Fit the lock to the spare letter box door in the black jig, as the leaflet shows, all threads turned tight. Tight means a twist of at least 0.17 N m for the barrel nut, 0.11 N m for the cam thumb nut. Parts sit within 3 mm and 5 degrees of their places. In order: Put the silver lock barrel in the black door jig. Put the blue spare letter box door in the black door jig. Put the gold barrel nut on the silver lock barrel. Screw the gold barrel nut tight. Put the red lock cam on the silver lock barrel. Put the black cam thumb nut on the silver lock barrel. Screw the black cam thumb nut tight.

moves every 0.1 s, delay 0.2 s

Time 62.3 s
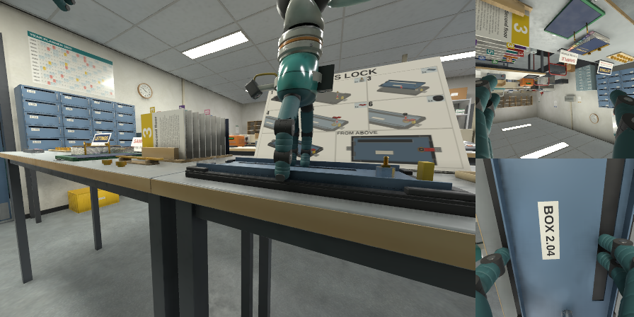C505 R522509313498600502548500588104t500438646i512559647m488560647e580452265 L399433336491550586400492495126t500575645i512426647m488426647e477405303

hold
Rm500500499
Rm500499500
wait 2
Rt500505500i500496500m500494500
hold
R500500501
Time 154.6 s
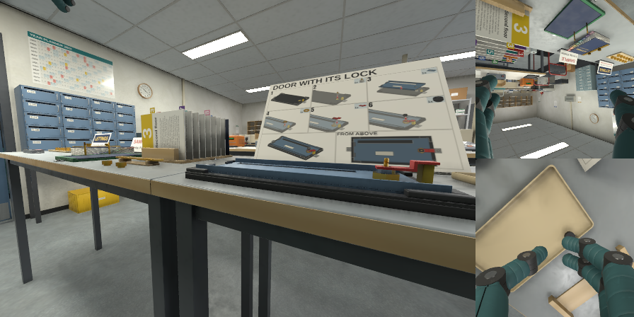C505 R604494290505600506590493542017t500482645i512516646m488516647e620444216 L399433336491550586400492495126t500575645i512426647m488426647e477405303

R509505499
R503502500
hold
hold
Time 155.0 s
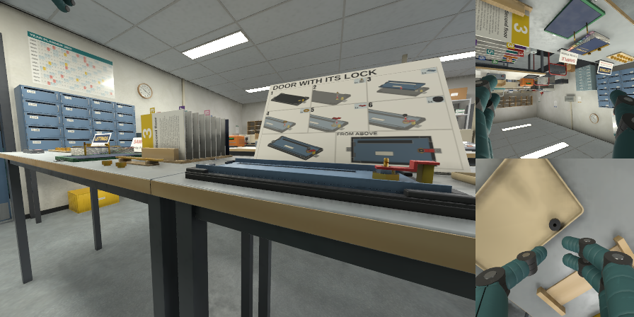C505 R610497289500600500591500541017t500482645i512516646m488517647e621446216 L399433336491550586400492495126t500575645i512426647m488426647e477405303

R499499503500492500500t500498500i500502500m500502500
R498500506500483500500
R499502506500477499500
R500504505500472499500
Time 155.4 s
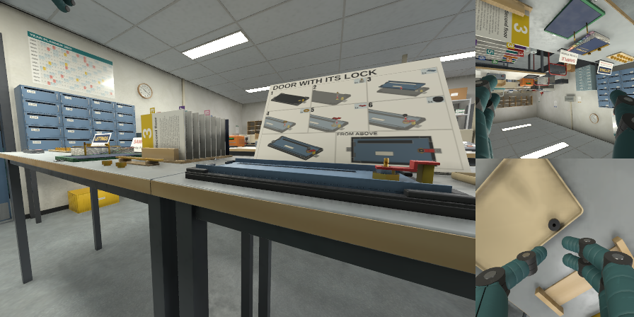C505 R610497290500600500589500545017t500482645i512516646m488517647e621446217 L399433335491550586400492495126t500575645i512426647m488426647e477405303

R499505504500468500500e500504504
R499506503500467500500e500503503
R499506502500470499500e500502502
R500505502500474499500
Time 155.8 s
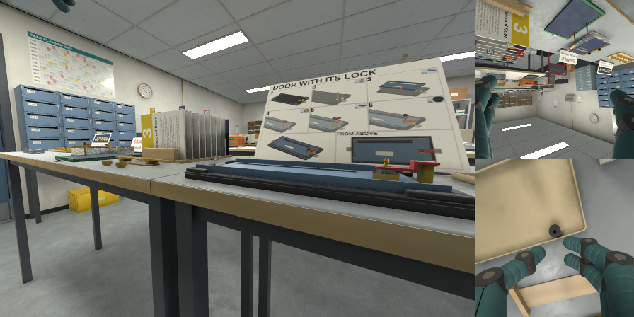C505 R610498292500600500564500577021t500480646i512518646m488518647e620448219 L399433336491550586400492495126t500575645i512426647m488426647e477405303

R500504502500480500500
R500505502500486500500
R500503502500492500500
hold
